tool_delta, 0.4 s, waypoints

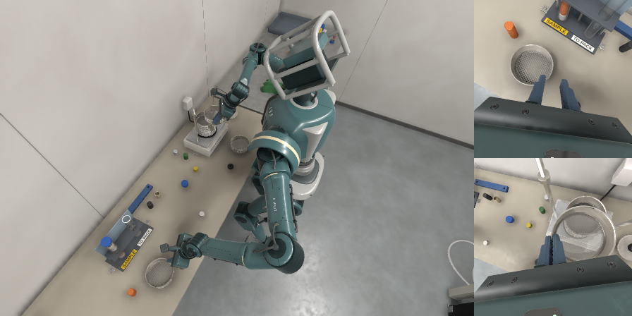R -67 853 837, -52 85 -4, -6 1 100, 3. L -207 995 257, -56 82 5, 11 1 99, 30. Base. Camera 1085, 3 81 59, 100 -4 0

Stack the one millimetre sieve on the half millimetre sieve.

R470501506507500488497 L500500499 B500500500
